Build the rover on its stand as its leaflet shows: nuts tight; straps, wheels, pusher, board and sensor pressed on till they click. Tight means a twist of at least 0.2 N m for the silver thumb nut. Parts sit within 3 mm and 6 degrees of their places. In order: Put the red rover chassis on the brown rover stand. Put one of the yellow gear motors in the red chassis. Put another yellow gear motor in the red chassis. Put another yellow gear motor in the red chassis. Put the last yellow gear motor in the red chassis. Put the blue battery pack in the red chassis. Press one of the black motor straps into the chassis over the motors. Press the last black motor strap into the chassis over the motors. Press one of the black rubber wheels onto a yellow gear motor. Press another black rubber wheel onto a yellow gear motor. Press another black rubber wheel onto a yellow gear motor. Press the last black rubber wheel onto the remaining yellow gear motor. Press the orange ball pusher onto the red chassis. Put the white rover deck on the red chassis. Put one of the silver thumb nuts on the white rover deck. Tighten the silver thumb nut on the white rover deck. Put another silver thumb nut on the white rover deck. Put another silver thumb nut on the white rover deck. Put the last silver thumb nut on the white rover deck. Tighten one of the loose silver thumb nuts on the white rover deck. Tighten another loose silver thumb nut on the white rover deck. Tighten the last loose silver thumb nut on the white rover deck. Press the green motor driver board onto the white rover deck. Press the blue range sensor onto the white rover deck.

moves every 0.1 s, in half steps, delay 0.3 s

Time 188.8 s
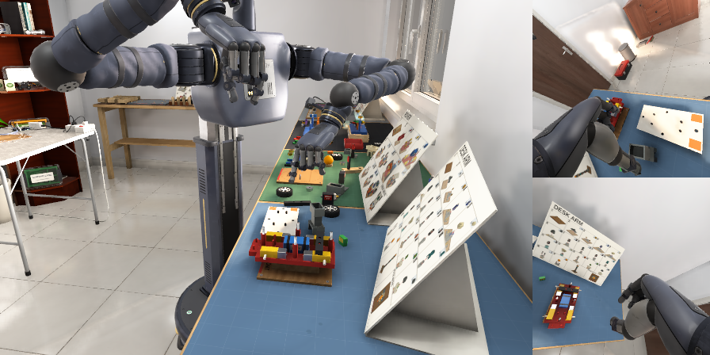C519 R488518412500600500583500444016t515525624i515569626m506544574r490540566l478539559e397507436 L525576475498600497579503561067t515509624i515397625m506457574r490460566l479461560e602518543

L497504585503536499500
L497512585501536498500
L495530584501536498500
L495550577503532499500
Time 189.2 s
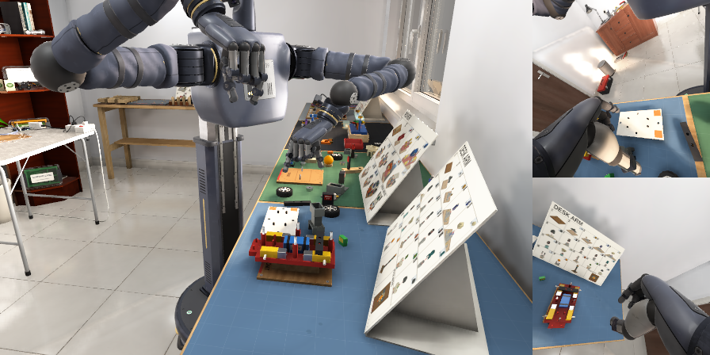C519 R488518412500600500583500444016t515525624i515569626m506544574r490540566l478539559e397507435 L524576494499600499593502537067t515509624i515397625m506457574r490460566l479461560e606517553

L497568559503526499500e498532518
L498580541501518498500e495534509
L499584528501512498500
L498580518500508500500
